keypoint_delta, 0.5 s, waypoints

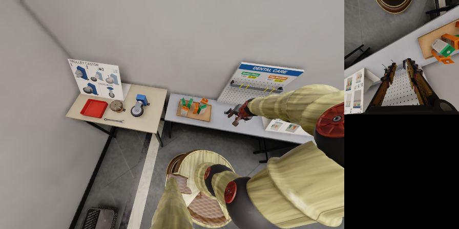R 420 710 323, 19 95 26, -80 -1 60, 34. Base. Camera 939, 0 90 43, 100 0 0

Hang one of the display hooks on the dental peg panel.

R583617448512437621495438588 B500500500
